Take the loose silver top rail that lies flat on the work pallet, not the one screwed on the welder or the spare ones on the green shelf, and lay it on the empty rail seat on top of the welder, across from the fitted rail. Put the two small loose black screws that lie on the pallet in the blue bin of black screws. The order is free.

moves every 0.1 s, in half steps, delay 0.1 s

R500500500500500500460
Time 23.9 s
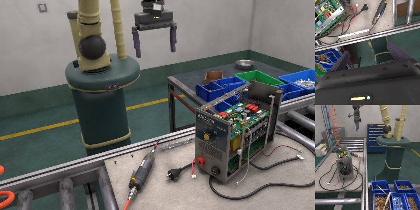C527 R496555446501600499406500465110e442469495

R498504499500500500460
R494514500500500500460
R484532498500500500460
R475552498500500500461
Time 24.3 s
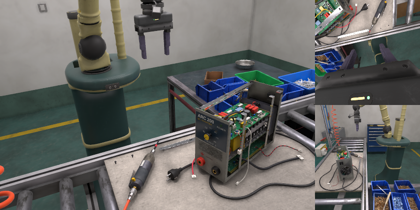C527 R495557446501600499406500465059e442469495

R469570497500494500500
R466582494500486500500
R463590491500478500500
R462594493500472500500
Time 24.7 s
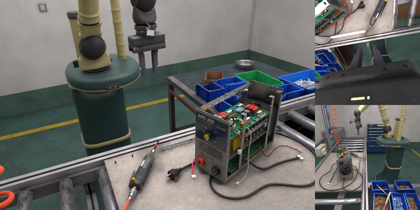C527 R488573445501600499409500458030e442470491

R463592495500470500500
R463588497500466500500
R462590495498464499500
R461592490498466499500
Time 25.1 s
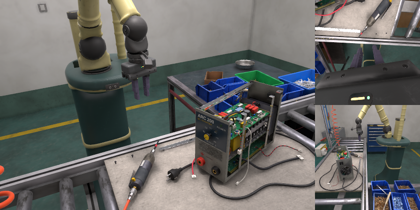C527 R480594444501600500422500437030e444474481

R462594488500468500500
R463594491500470500500
R464594494500478500500
R466594494500486500500
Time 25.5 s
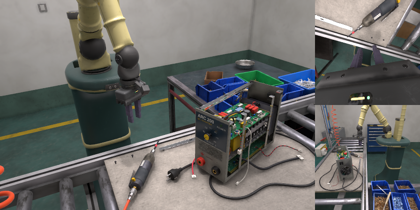C527 R471615442501600500439501421030e447484466

R472592494500490500500
R480586495
R488572498
R494558500
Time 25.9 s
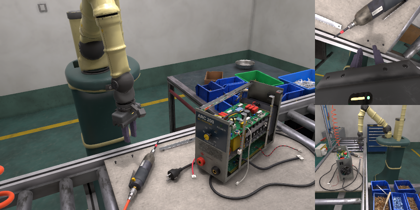C527 R466635440501600501444501417030e454497453

R496542499
R500526500
R500514500
hold
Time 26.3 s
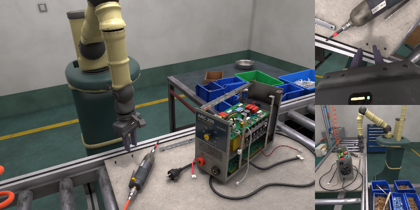C527 R465643440501600500444501417030e459506448

hold
hold
hold
R502512501
R502524501
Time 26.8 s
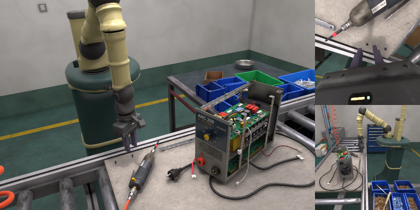C527 R465644440501600500444501417030e460507448

R502534501498500499500
R498538499
R497532501
R500524500
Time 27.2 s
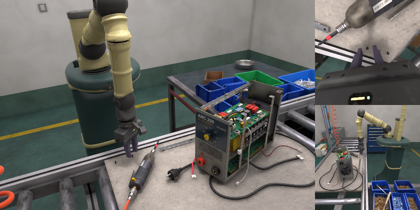C527 R465651440501600499444500417030e464513445

R500516500
R500510500
hold
hold
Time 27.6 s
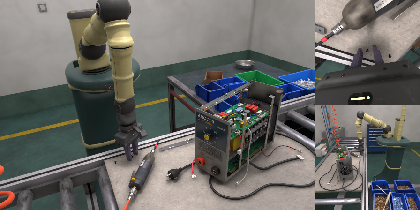C527 R465655440501600499444500417030e466517444

R500498500499500502470
hold
R500500500500500500500
hold
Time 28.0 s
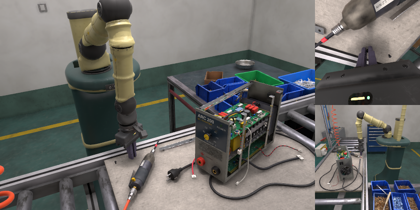C527 R465654440501600499443500418007e467517444

R500498500
R500488500
R500478500
R499464502
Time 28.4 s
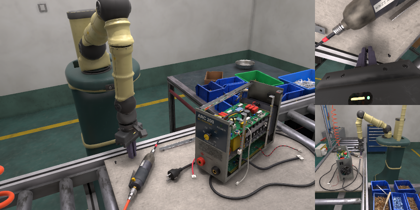C527 R465653440501600499444500417007e466516445

R499456502
R499460504
R499470504
R502484501
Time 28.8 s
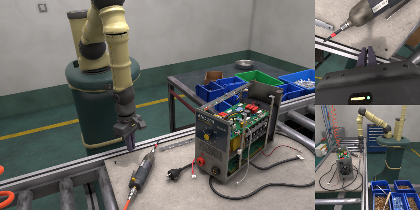C527 R465644441501600499444500417007e462508448

R500494500
hold
hold
R502490501
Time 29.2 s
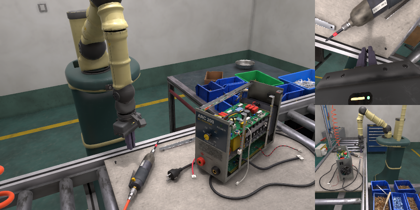C527 R465643441501600499444500417007e461506449

R507478505
R519466517
R537462534
R558466551500494500500
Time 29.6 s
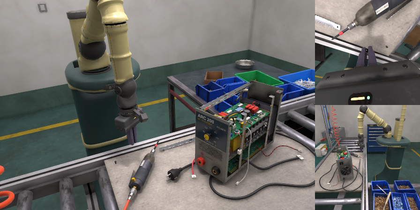C527 R468638443501600499443500418007e461502452

R573476562500488500500
R580484567500486500500
R581490569500486500500
R583490572500484500500
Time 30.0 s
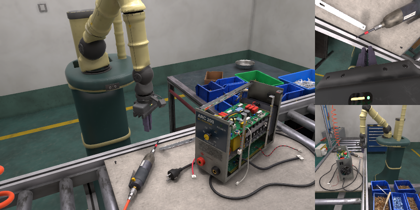C527 R484633457501600499451500413007e472497464

R584490575503482499500
R581488576503480499500
R581488578500480500500
R579490575500480500500
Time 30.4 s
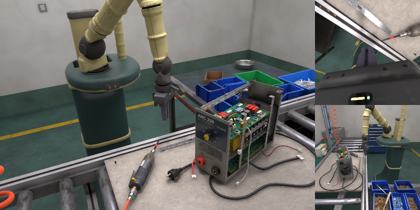C527 R502631473501600500463500407007e483496478

R578492573500478500500
R580492569500478500500
R579492571501480498500
R579492571501480498500
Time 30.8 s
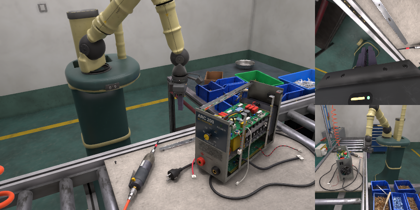C527 R520629489501600500479500402007e491497492

R577492570500480500500e527516537
R581492569500480500500
R585490571500480500500
R586490573501482498500
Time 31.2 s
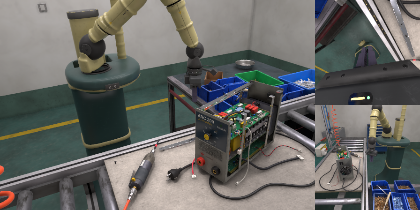C527 R537627504501600500494500400007e497500500

R584492575501484498500
R583494572500486500500
R583498572500486500500
R581506571500488500500
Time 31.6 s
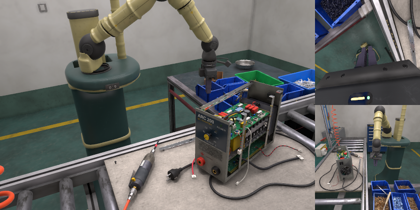C527 R556625520501600500506500400007e504507509

R579516571501488498500
R575530569501492498500
R570546565501496498500
R560564553
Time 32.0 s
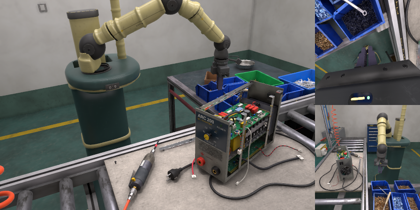C527 R573630536501600501513501401007e513521518

R548578538
R536588525
R526592518
R513578511
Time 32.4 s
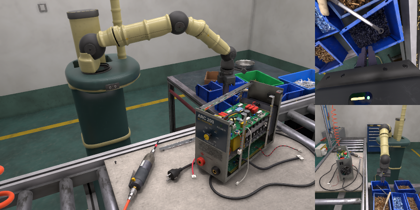C527 R582648544501600501513501401007e520543526

R504558506
R502536501
R501522498
R501510498
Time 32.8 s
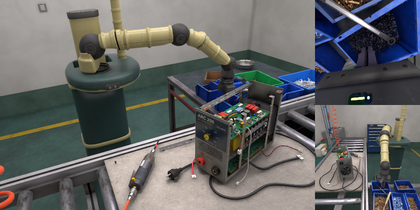C527 R584659545501600501513501401007e521556528

hold
hold
hold
hold
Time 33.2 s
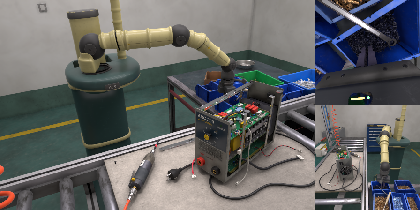C527 R584660545501600501513501401007e521558528

hold
hold
hold
hold
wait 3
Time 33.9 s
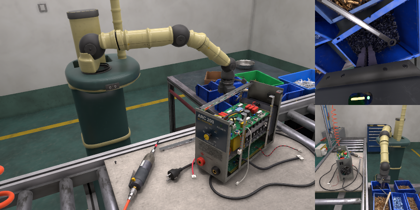C527 R584660545501600501513501401007e521557528

hold
R500500500500500500514
hold
hold
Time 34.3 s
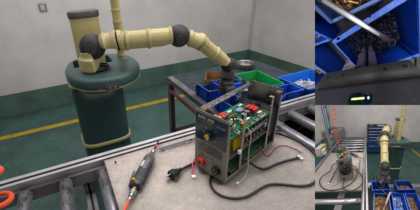C527 R584660545501600501513501401016e521558528

hold
R500496500
R498488499
R498474499
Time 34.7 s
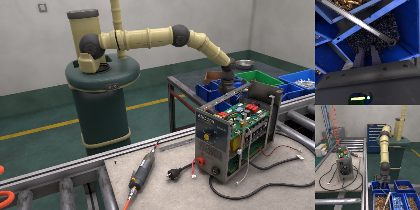C527 R584660545501600501513501401021e521557528

R497452497
R494430494
R485412488
R475402480499500502509
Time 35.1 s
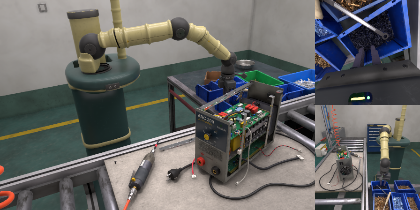C527 R583650544502600501513501401021e520548527

R461406467499502502500
R448420456500504500500
R437438446500506500500
R427454438499508502500
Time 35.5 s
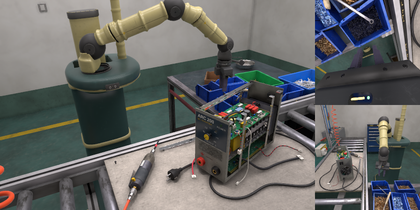C527 R575630537502600501512500401030e515525521

R419470435499512502500
R417482434499512502500
R419492431499514502500
R420496427499514502500
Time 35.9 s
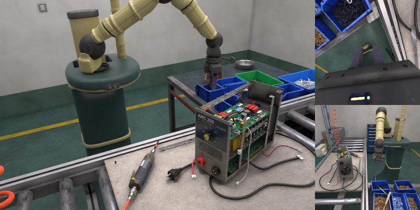C527 R558623523502600500504500400030e505508513

R421496429502514501500
R419496431500516500500
R418502432499516502500
R419506435499516502500
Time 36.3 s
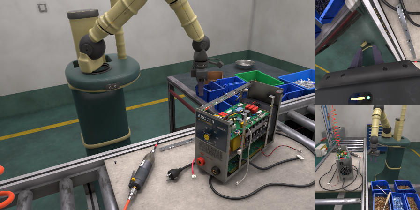C527 R541622508502600500492500400030e497499504

R417508434500518500500
R415506434500518500500
R417506434499518502500
R420506433499518502500
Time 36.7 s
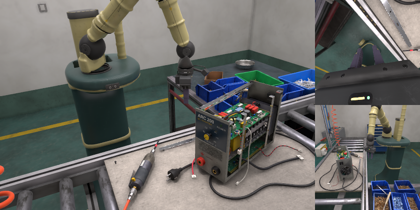C527 R522624493502600500479500402030e490494496

R421506429500518500500
R420504427500518500500
R417506428500518500500
R419508431500518500500
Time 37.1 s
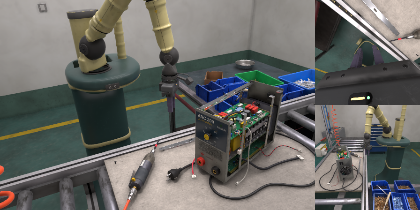C527 R505625478501600500466500406030e482492485

R419510429499516502500
R418510426499516502500
R417506430500516500500
R416500432500514500500
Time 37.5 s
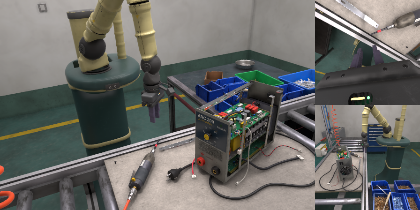C527 R487627462501600500454500411030e473492472

R418500432500512500500
R418502432499510502500
R422508434499508502500
R425516437500506500500
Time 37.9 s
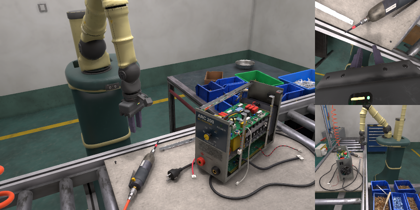C527 R469628447501600500446500416030e458493460

R428528445
R437542450
R457548466
R474548482
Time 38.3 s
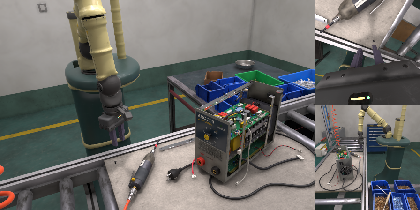C527 R453634435501600500444501417030e445499448

R490536492
R497522497
R500508500
hold
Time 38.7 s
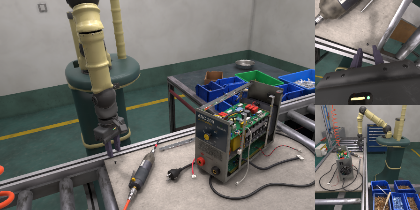C527 R450642432501600500444500417030e445506443

hold
hold
hold
R500500500
hold
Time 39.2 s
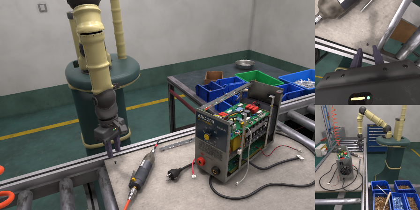C527 R450643432501600500444500417030e445506443

hold
hold
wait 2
R500514500
R500530500498502499500
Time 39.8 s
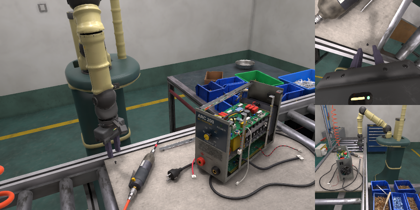C527 R450643432501600500444500417030e446506443

R501538498
R501540498
R499534502
R501526504
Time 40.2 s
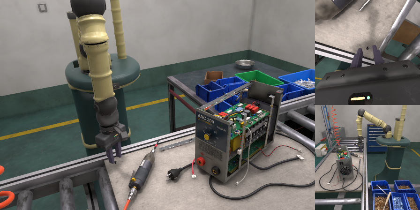C527 R450650432501600499443500418030e449513439

R499518502
R497510501
R498504499
hold
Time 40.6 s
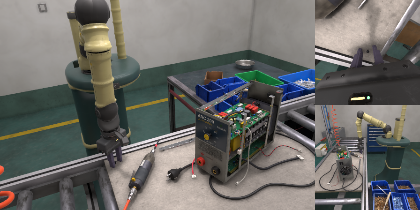C527 R450655432501600499443500418030e451518437

R500502500500500500470
hold
hold
hold
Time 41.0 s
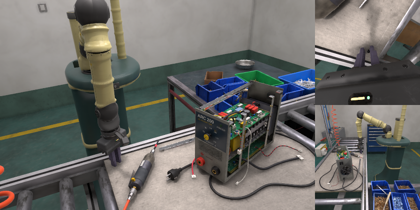C527 R450655433501600499443500418007e451518437

R502500501
R503490499
R501476498
R497462501
